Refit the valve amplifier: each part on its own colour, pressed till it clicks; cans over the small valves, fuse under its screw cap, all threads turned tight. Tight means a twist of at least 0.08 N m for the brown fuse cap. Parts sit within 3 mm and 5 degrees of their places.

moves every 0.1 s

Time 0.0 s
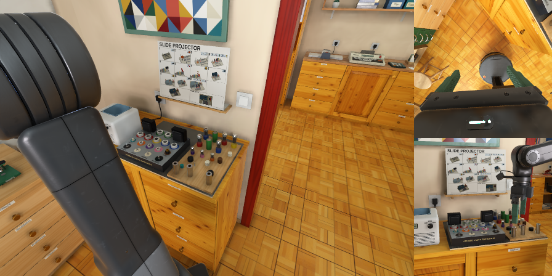C536 R397613360500600500593500538110e455517297

R501499500
B504502500
B515507500
B530514500
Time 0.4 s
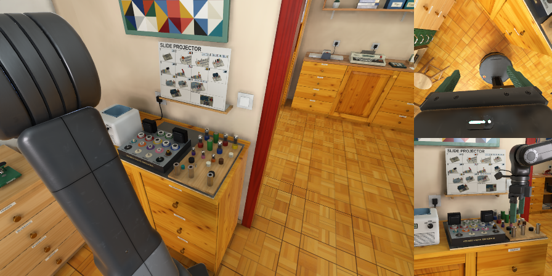C535 R397612360500600500593500538110e454517298

R498502502 B542520500
B549523500
B550523500
B546521500
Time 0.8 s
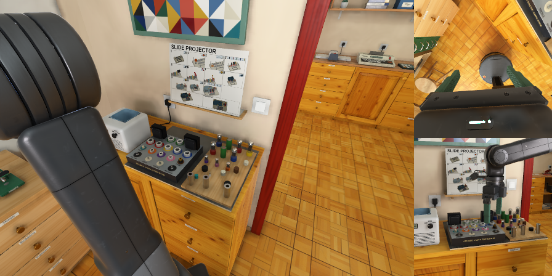C536 R397613360500600500593500538110e457518295

B537517500
B524512500
hold
hold
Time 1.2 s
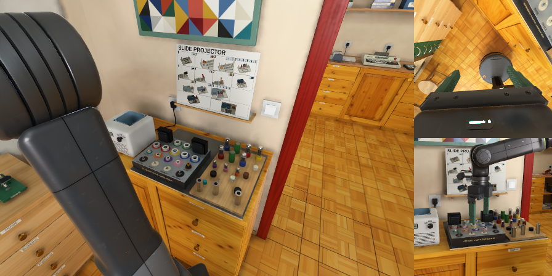C536 R398613359500600500593500538110e456517296

hold
hold
hold
hold
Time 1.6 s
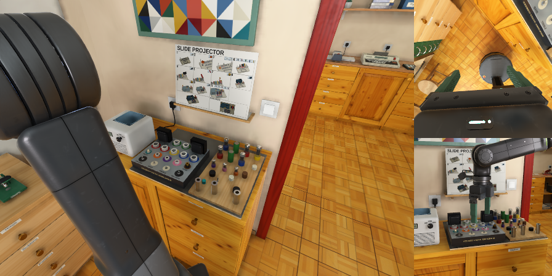C536 R397613360500600500593500538110e455518297

hold
hold
R509495504500500500460
R519491510500500500460
R531494517500502500460
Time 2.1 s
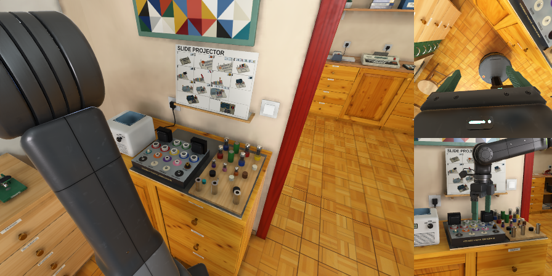C536 R401611362500600500593500538096e457517297

R540501522500503500460
R545506525500504500468
R546508525500506500500
R546510525500508500500
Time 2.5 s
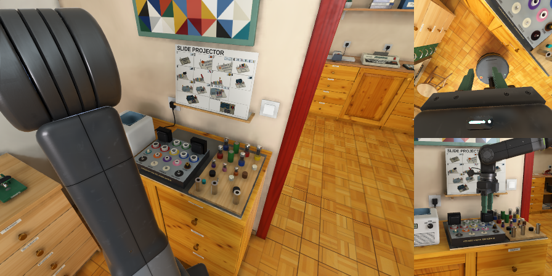C536 R419613372500600499595501532042e461517299

R546512525501508499500
R546512526501509499500
R546512526500511500500
R546513525500512500500
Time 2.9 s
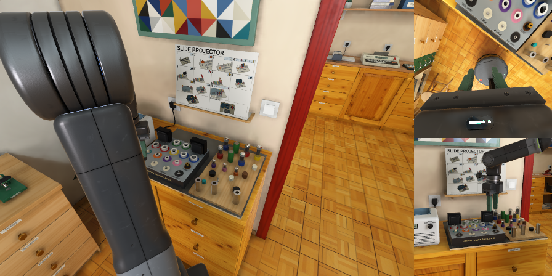C536 R439618384499600499598501518042e464518305

R545512525501512499500
R545511526501512499500
R545512526500512499500
R546513525500513500500
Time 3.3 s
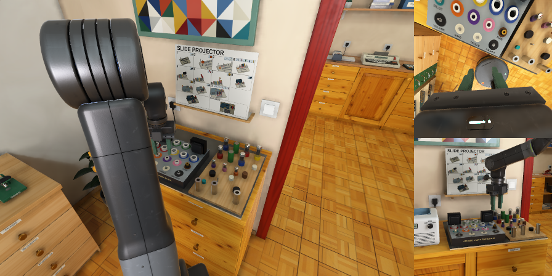C536 R456623394500600500600500502042e466520315

R545512525501513500500
R545511525501512499500
R545512525500512499500
R545512525500512500500
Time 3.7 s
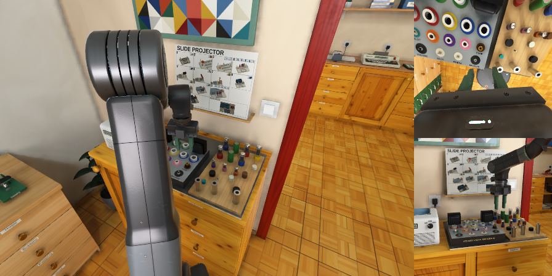C536 R479629406500600500598500481042e471524326

R545512525501512500500
R545512524501511499500
R545512524500510499500
R545512525500508500500
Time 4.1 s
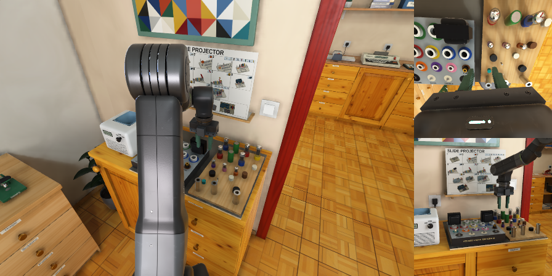C536 R498635417500600500593500464042e479531339

R544512525501507500500
R544514524501506499500
R543516523500505499500
R539519521500504500500
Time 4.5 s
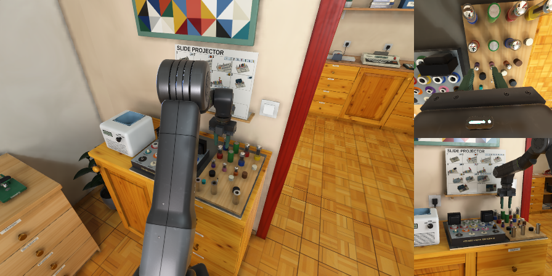C536 R518641428500600499590500456042e488541351

R533520518
R521520511
R510519505
R503511501
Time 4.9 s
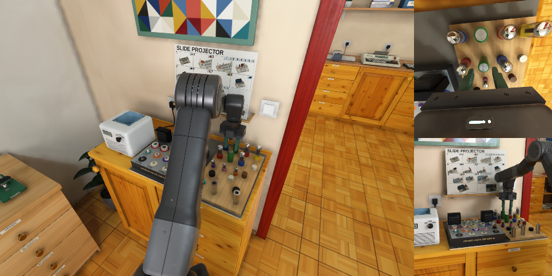C536 R528650434499600499589500454042e494550359

hold
hold
hold
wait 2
R499499498
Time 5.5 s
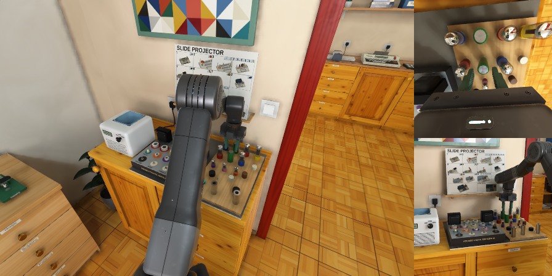C536 R528651434500600500589500454042e494550359

R499498498
R499498498
hold
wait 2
R500509499
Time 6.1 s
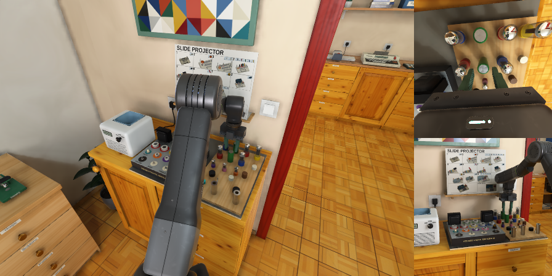C536 R528651434500600500589500454042e494550359

R500520498
R500527498
R500527499
R499522499
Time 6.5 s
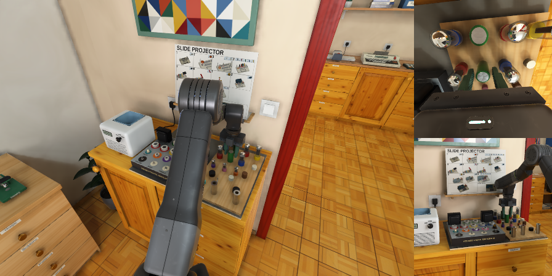C536 R528660434499600500589500454042e495554362

R499513499
R499505498
R500501498
R500499499
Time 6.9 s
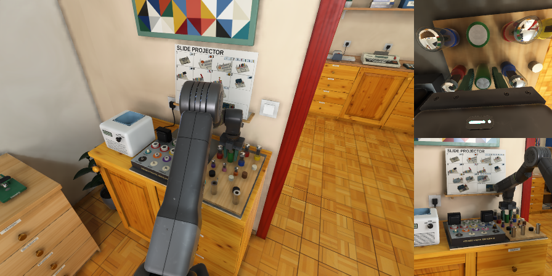C536 R528666434500600500589500454042e495556364

hold
R499499499500501500460
R499499499500501500460
R499499499501500499460
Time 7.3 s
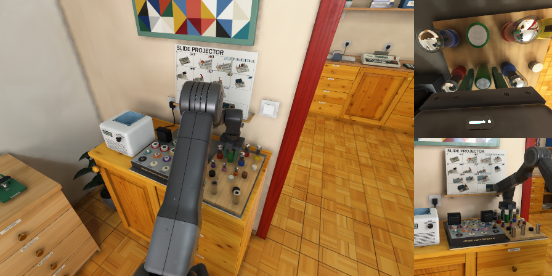C536 R528666434500600500589500454042e495556364

hold
R500498499500500500462
hold
R500498499
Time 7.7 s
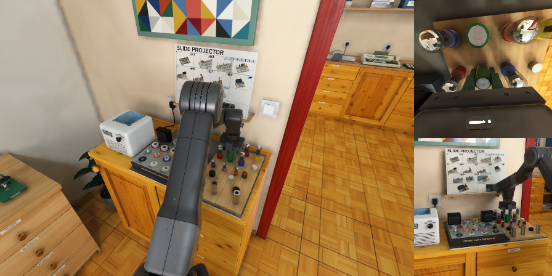C536 R528666434500600500589500454030e495556364

R499490499
R499479499
R499467498
R499459499
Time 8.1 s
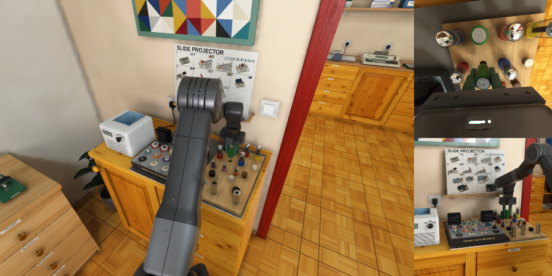C536 R528656434500600500589500454030e495552361

R496452500
R490450502
R479452505
R469458509
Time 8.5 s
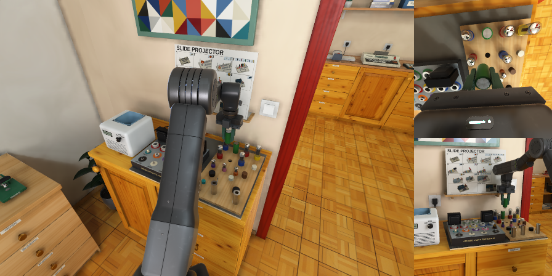C536 R522635436500600500589500454030e491545355

R461468512
R455478514
R451486515
R449491515
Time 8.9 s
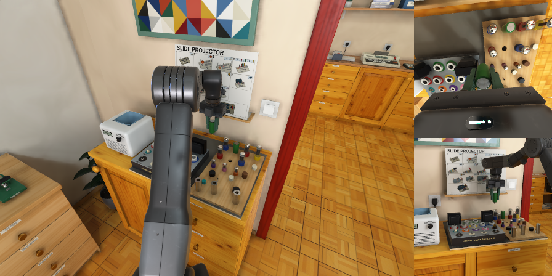C536 R502627443500600500589500454030e482544355

R449496515
R449498516
R449501516
R449502516
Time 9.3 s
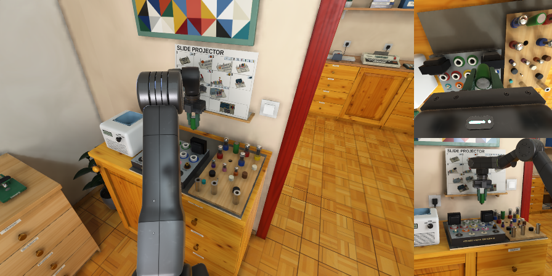C536 R480627450500600500589500454030e472548359

R449507515
R452512515
R460521513
R469527509
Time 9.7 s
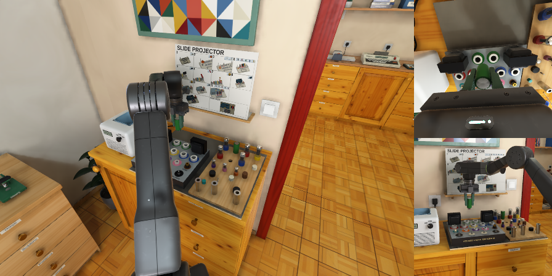C536 R463632456500600500589500454030e462556365

R482527504
R493522501
R499513499
hold
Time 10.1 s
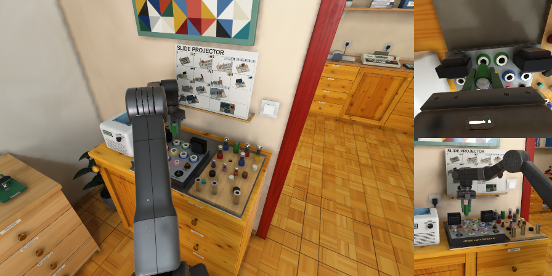C536 R458642457500600500589500454030e459561367

R500499499
hold
R500500499
R500504499
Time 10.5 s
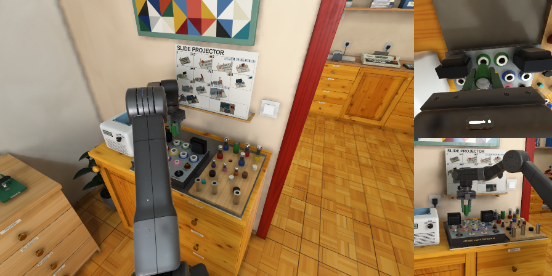C536 R458642458500600500589500454030e459561368

R500509498
R500514498
R500515499
R500512499
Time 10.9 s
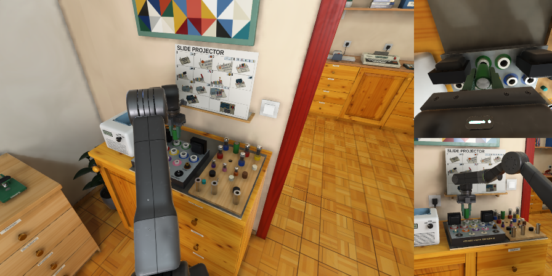C536 R458648458500600500589500454030e459562369

R500508499
R500506499
R500506499
R500507499
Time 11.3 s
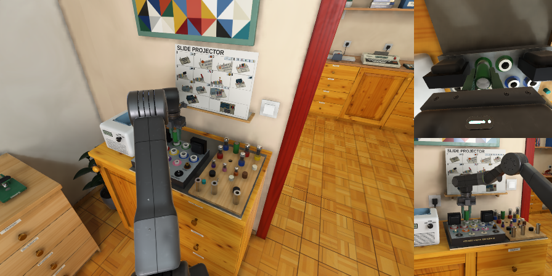C536 R458652458500600500589500454030e459564369

R500509498
R499511499
R499513499
R499516499
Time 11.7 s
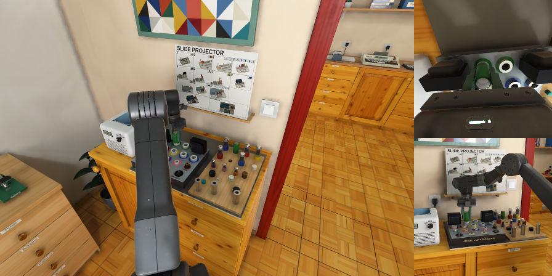C536 R458654458500600500589500454030e459565371

R499516499
R499517499
hold
hold
R499508499
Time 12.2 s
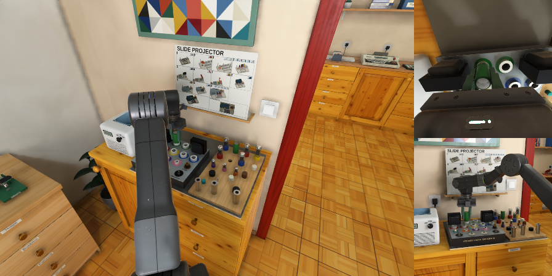C535 R458654459500600500589500454030e459565372

R499500499
R499498499
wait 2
R499498499500500500512
hold
